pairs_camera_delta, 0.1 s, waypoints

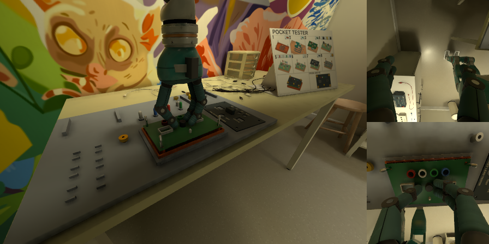R -4 -5 301, 1 85 52, 85 -28 44, 22, tips 0 -20 145, 12 19 147, -12 19 147. L -557 -80 -219, 0 86 51, 86 -27 44, 126, tips 0 75 145, 12 -74 147, -12 -74 147. Base. Head -31 31. Camera 205, 0 -86 -51

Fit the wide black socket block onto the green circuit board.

R: position x=+0 y=-4 z=-2 grip=+1 thumb thumb_x=+0 thumb_y=+0 thumb_z=+0 index index_x=+0 index_y=+0 index_z=+0 middle middle_x=+0 middle_y=+1 middle_z=+0 | L: position x=+0 y=+0 z=+0 rotation rx=+0.0 ry=+0.0 rz=+0.0 | base forward=+0 left=+0 turn_left=+0.0 | head pan=+0.1 tilt=+0.0
